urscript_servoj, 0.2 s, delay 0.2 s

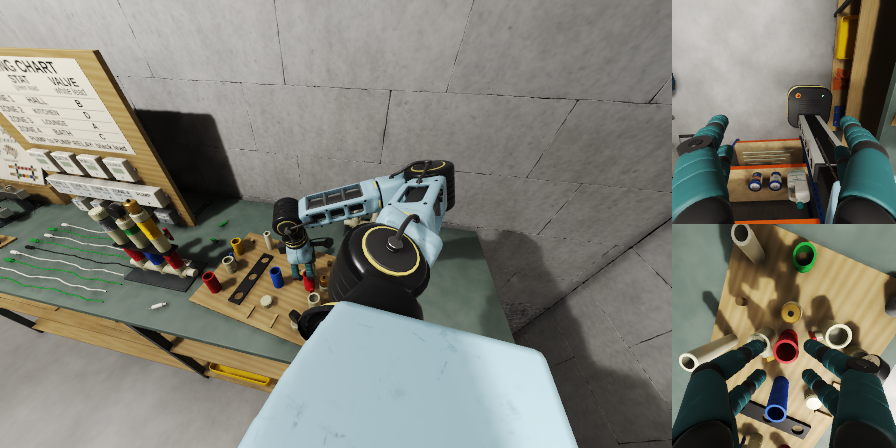R joints 103 112 -124 130 -113 83 94, 264 -443 114, -6 -12 -99, -32 94 -9, 40, tips 19 -28 131, 19 28 131, -19 28 131, -19 -28 131. L joints 133 77 -96 134 -57 109 -28, 292 259 396, 0 0 -100, 0 -100 0, 112, tips 19 66 131, 19 -66 131, -19 -66 131, -19 66 131. Torso joints 776. Base. Head -74 43. Camera 74 -81 662, 20 -71 -68, -96 -27 0
servoj([1.8024, 1.9629, -2.1639, 2.2752, -1.9788, 1.4479, 1.6392]) # right
rq_move(164) # right
set_thumb([0.019, -0.028, 0.131]) # right
set_index([0.019, 0.028, 0.131]) # right
set_middle([-0.019, 0.028, 0.131]) # right
set_ring([-0.019, -0.028, 0.131]) # right
servoj([2.3263, 1.3496, -1.6682, 2.3340, -0.9868, 1.9033, -0.4925]) # left
rq_move(0) # left
set_thumb([0.019, 0.066, 0.131]) # left
set_index([0.019, -0.066, 0.131]) # left
set_middle([-0.019, -0.066, 0.131]) # left
set_ring([-0.019, 0.066, 0.131]) # left
set_torso([0.776])
set_base([0.000, 0.000, 0.0000])
set_head([-1.2999, 0.7466])

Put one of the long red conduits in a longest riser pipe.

servoj([1.7309, 1.9189, -2.1956, 2.2340, -2.0096, 1.3440, 1.6625]) # right
rq_move(185) # right
set_thumb([0.019, -0.024, 0.131]) # right
set_index([0.019, 0.023, 0.131]) # right
set_middle([-0.019, 0.024, 0.131]) # right
set_ring([-0.019, -0.023, 0.131]) # right
servoj([2.3252, 1.3499, -1.6691, 2.3351, -0.9885, 1.9021, -0.4927]) # left
set_head([-1.2969, 0.7470])
